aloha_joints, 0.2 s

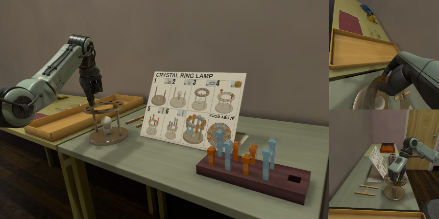R joints -33 41 77 16 -85 -23, 637 453 161, 0 0 -100, 50 87 0, 9, tips 19 35 149, 21 74 150, 8 54 84, -14 50 75. Torso joints 630. Base. Camera 297 -530 397, 56 77 -29, 79 -61 -9
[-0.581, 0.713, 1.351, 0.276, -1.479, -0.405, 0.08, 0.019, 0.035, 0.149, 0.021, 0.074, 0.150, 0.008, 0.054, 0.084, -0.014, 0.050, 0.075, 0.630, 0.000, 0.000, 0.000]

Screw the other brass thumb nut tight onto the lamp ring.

[-0.582, 0.714, 1.351, 0.274, -1.480, -0.404, 0.13, 0.019, 0.031, 0.149, 0.021, 0.079, 0.150, 0.008, 0.054, 0.084, -0.014, 0.050, 0.075, 0.630, 0.000, 0.000, 0.000]
